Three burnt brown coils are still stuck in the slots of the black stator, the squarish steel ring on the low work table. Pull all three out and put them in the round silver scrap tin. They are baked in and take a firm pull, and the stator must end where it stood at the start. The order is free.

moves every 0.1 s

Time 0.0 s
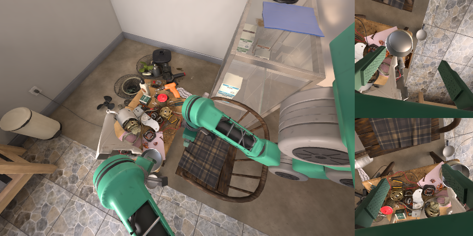C566 R512642292500600500461500408104e594612258 L466634247500600500461500408104e513603172

hold
B502501497
B507504489
B513508478
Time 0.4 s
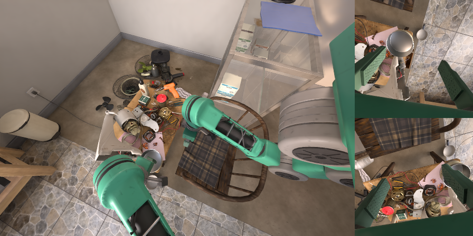C566 R512642292500600500461500408104e594612259 L466634247500600500461500408104e514603172

B521512467
B527516457
B534519447
B539521439
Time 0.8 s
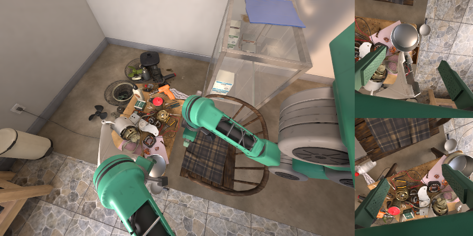C566 R512642292500600500461500408104e595612260 L466634247500600500461500408104e516603172

B543523432
B546525427
B550526422
B552527419
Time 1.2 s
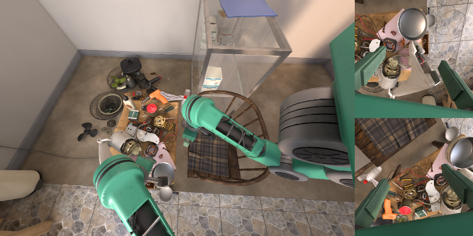C566 R512642292500600500461500408104e595612261 L466634247500600500461500408104e518603172

B553527418
B551527420
B549526422
B547525426
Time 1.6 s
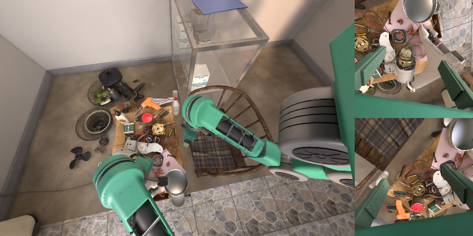C566 R512642292500600500461500408104e595612260 L466634247500600500461500408104e517603172

B545524429
B540522437
B535519445
B528516455
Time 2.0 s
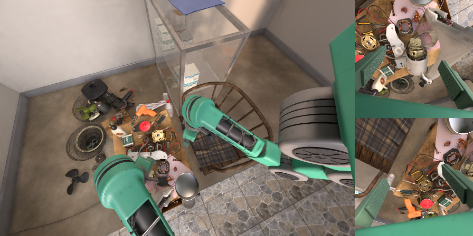C566 R512642292500600500461500408104e595612260 L466634247500600500461500408104e516603172

B523513464
B516509474
B509505486
hold
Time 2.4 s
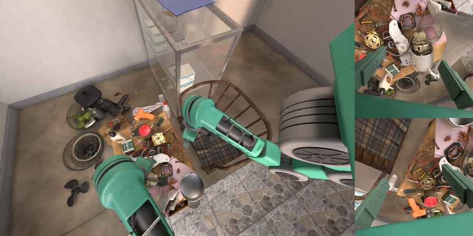C566 R512642292500600500461500408104e594612258 L466634247500600500461500408104e514603172

hold
hold
hold
hold
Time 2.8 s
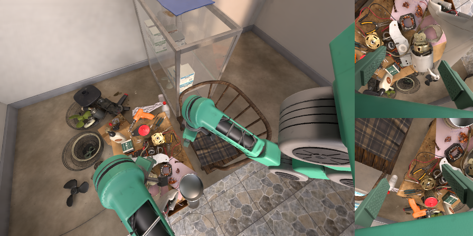C566 R512642292500600500461500408104e594612258 L466634247500600500461500408104e513603172

R498506496495506500460 L501504500500502500460
R496513491491512500460 L503508501500504500460
R495517489488515500460e496503495 L504513501500506500460e501503499
R494517489488516501500 L504516501500508500500
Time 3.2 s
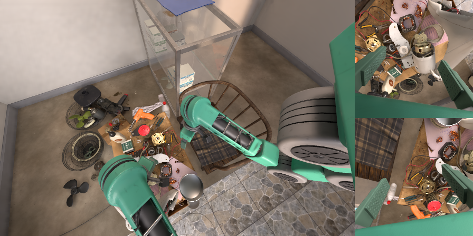C566 R510647289499599487447489416104e592612257 L467638247500600500455500411101e514604171

R494516489488516501500 L505519501500508500500
R494516488488515501460e499499496 L505519502500508500460e502516498
R494516489488515501460e500498496 L505519502500509500460e502513498
R493516489488515501460e500498496 L505519502500509500460e503510496
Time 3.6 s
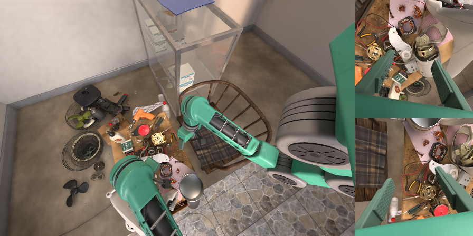C566 R508653284493595471430475433074e591612255 L469645248500600500444500417066e515609170

R493515489488516501460 L505518501500509500460
R493516490488516501460 L505519501500509500460
R493516490488516501460 L505519502501509500465
R493515490488515501460 L505519502500509500500
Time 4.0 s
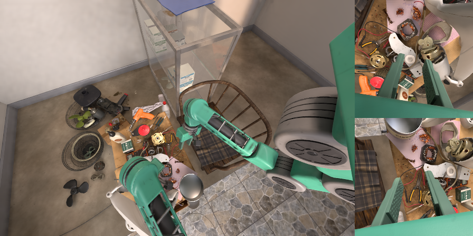C566 R505660280484589457417464456038e591612252 L471653249500600500434500425030e516613169

R493515490488515501460 L505519501500509500500
R492514491488515501467 L505519501500508500500
R492514490488515501500 L505519502500508500500
R492515491488516501500 L505519502500509500500
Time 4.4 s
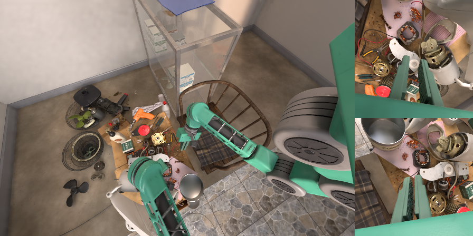C566 R502665276474582448411459479006e591613249 L473660249500600500426500432018e516616168

R493515491489516501500 L505519502500509500500
R493515492488516501500 L505519501500509500500
R492514491488515501500 L505519501501509500500
R491514492488516500500 L505519501501509500500
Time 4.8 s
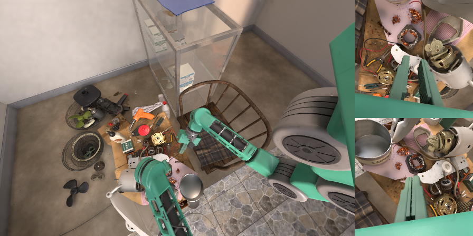C566 R498672272459570442410457510000e592613245 L476669250500600500417500444018e517619166

R492514492489515500500 L505518502500508500500
R492515493488515501500 L506518502500508500500
R492514494488515501500 L505519501500509500500
R492514493488516501500 L505519501500509500500
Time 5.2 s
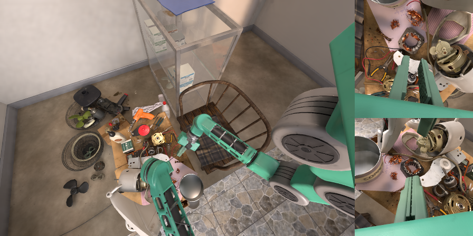C566 R495678269446560441416461537000e593614243 L478677250500600500411500455018e518621165

R492515493488516501500 L505519502500509500500
R492515494488516501500 L505519502501508500500
R492514495489516501500 L505519501501508500500
R493514494489516501500 L505518501500509500500
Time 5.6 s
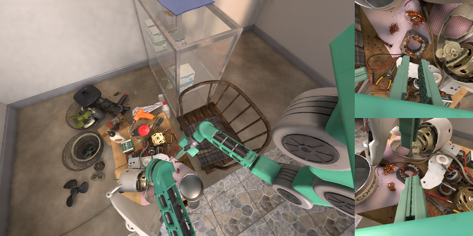C566 R491685267432549445428468561000e595614241 L480685251500600500406500466018e518623165

R493515494488515500500 L505518501500509500500
R493515494488515500500 L505519502500509500500
R492514495488516501500 L505519502500509500500
R493514495488516501500 L505518502500508500500
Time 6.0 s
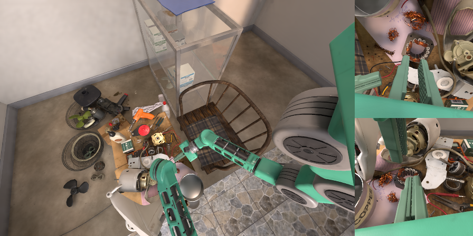C566 R488690264422541453441479578000e598614241 L482692252500600500402500478018e518625165

R493515495488516501500 L505518501501508500500
R493514496489515501500 L505518501500508500500
R493514496489515501500 L504515501500507500500
R494514497490514501500 L503510502500505500500
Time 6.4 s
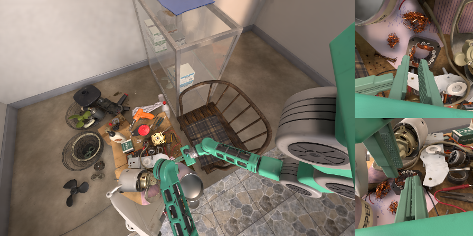C566 R485697262412532466463495593000e603615247 L484700252500600500401500490018e518626165

R497510498493509500500 L501505501
R500504500497504500500
Re509508498
R500500499
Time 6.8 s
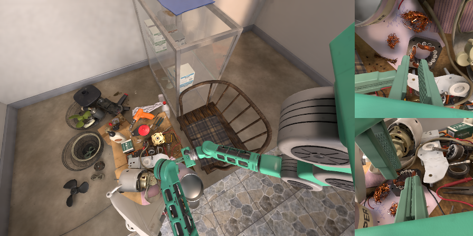C566 R485699262410531470468499595000e606616251 L484700252500600500400500491018e518626165

hold
hold
R494504498 L501504501500501500500
R488508496 L502509501
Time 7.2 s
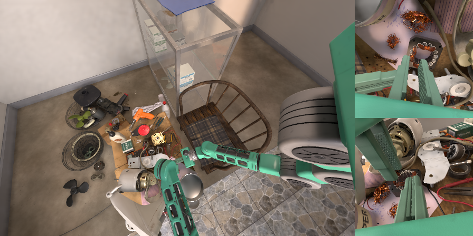C566 R483700262410531470468499595000e606617253 L484701253500600499400500492018e518626165

R485511496e497513518 L502512502e500500501
R486513496500501500500e498508509 L500513503501501500500e500502501
R491514497 L500513502
R496513498 L500512501
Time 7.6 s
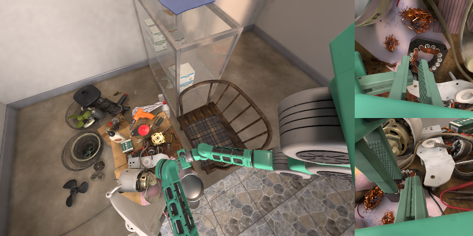C566 R478704260409531471469499595000e603621259 L485706253500600500400500493018e518626166

R499509500 L501510501
R500505500 L500509500
R502504500 L500508500
R503505499 L500508500
